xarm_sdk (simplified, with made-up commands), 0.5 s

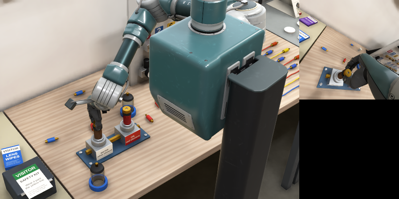R 420 40 140, 0 -1 -100, 91 -42 0, 22, tips 18 29 124, 24 64 125, 7 66 126, -10 43 56, -22 42 51. Base. Camera -480 708 1136, 55 -55 -63, -71 -71 1
arm.set_servo_cartesian([420.4, 39.9, 139.7, 179.8, 0.7, 64.9])
arm.set_gripper_position(194)
arm.move_thumb(17.8, 28.6, 124.2)
arm.move_index(24.0, 64.5, 125.2)
arm.move_middle(6.9, 66.5, 125.7)
arm.move_ring(-10.0, 43.0, 55.9)
arm.move_little(-21.8, 41.6, 51.1)
base.move(0.0, 0.0, 0.0)

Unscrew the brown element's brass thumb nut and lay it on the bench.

arm.set_servo_cartesian([420.8, 37.9, 139.5, 179.9, 0.3, 20.4])
arm.set_gripper_position(350)
arm.move_thumb(15.4, 19.9, 124.2)
arm.move_index(23.8, 74.2, 125.2)
arm.move_middle(6.8, 74.1, 125.7)
arm.move_ring(-9.9, 41.1, 60.8)
arm.move_little(-21.0, 39.1, 58.0)
